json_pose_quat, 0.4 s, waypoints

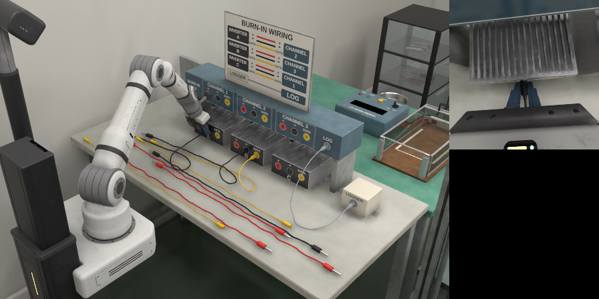R 733 250 49, 44 0 -90, -2 -100 -1, 14. Camera -624 -1156 1173, 61 59 -53, 69 -73 -1
{"arm": {"position": [0.733, 0.250, 0.049], "rotation": [0.002, -0.975, 0.011, -0.223], "gripper": 0.014}}

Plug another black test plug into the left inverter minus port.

{"arm": {"position": [0.733, 0.250, 0.050], "rotation": [0.003, -0.975, 0.010, -0.222], "gripper": 0.025}}
